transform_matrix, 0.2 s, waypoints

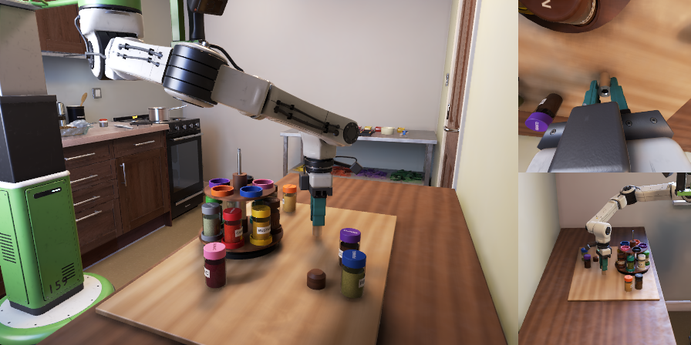R 822 115 67, 0 0 -100, -41 91 0, 23. Base. Camera 1016 -684 386, -39 89 -24, 92 40 -1
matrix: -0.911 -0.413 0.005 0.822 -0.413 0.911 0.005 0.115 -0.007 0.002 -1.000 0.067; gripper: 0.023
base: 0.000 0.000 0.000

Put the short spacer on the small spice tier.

matrix: -0.903 -0.429 -0.003 0.817 -0.429 0.903 0.001 0.112 0.002 0.002 -1.000 0.111; gripper: 0.013
